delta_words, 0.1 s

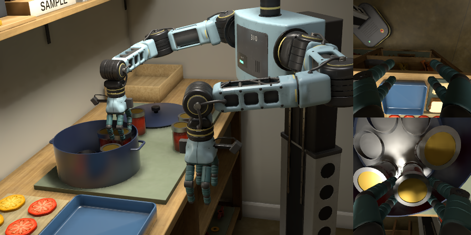R -229 635 1497, 0 100 1, 22 -1 97, 53, tips 19 -34 130, 19 36 131, -19 35 131, -19 -34 131. L 26 568 975, 0 100 0, -27 0 -96, 64, tips 19 40 131, 19 -40 131, -19 -40 131, -19 40 131. Base. Camera 777, -2 37 93, 100 6 0

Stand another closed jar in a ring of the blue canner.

R down 17 tipaway 0 close 15t499525493i500459485m500460485r500539486 L right 0 close 1t500500500i500500500m500500500r500500500 B500500500
